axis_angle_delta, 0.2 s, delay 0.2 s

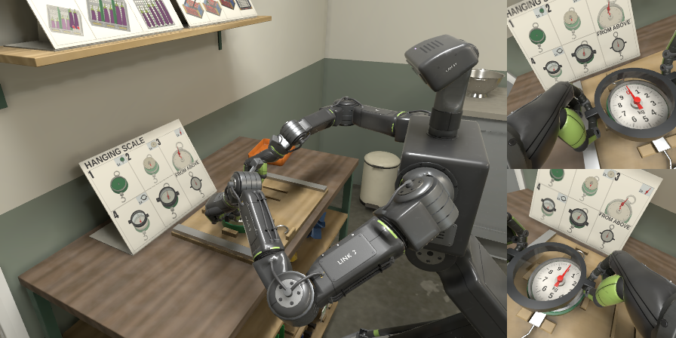R 532 -29 923, 1 33 -94, 100 -4 0, 0, tips 15 38 124, 16 60 125, 7 45 63, -10 43 55, -22 42 50. L 539 138 905, -1 -34 -94, -100 4 -1, 3, tips 18 -33 107, 18 -58 109, 7 -45 63, -10 -43 56, -22 -42 51. Base. Camera 89 935 1521, 37 -81 -45, -91 -40 -2

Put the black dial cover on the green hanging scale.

right position: 0.1 -1.8 -1.4; rotation: 0.74 0.01 -0.67 0.2; gripper: 0.0; thumb: 0.4 3.0 -1.5; index: 0.6 -3.0 -1.6; middle: 0.0 -0.1 0.0; ring: 0.0 -0.1 0.0; little: 0.0 0.0 0.0
left position: 0.3 -1.8 -1.3; rotation: -0.82 -0.56 -0.12 0.1; gripper: 0.0; thumb: 0.2 -1.8 -1.1; index: 0.4 1.8 -1.2; middle: 0.0 0.0 0.0; ring: 0.0 0.0 0.0; little: 0.0 0.0 0.0
base: 0.0 0.0 0.0
